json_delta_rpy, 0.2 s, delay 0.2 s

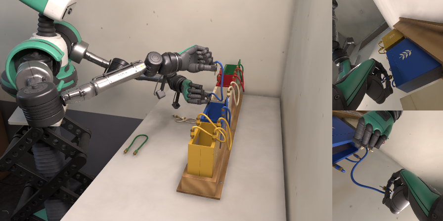R 633 -322 347, 95 -31 -5, 31 95 0, 0, tips 17 36 106, 20 56 107, 7 45 63, -10 43 56, -22 42 51. L 640 -242 196, 86 -51 -3, 51 86 -6, 0, tips 18 -35 105, 19 -56 107, 7 -45 63, -10 -42 56, -22 -41 51. Base. Camera 344 -1263 641, 11 90 -42, 99 -13 -1

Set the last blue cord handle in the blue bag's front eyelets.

{"right": {"position": {"x": -0.5, "y": -0.3, "z": -1.6}}, "left": {"position": {"x": -16.4, "y": 14.3, "z": 3.5}, "grip": 0.02, "thumb": {"thumb_x": 0.0, "thumb_y": 3.1, "thumb_z": 1.1}, "index": {"index_x": 0.2, "index_y": -4.1, "index_z": 1.1}}}
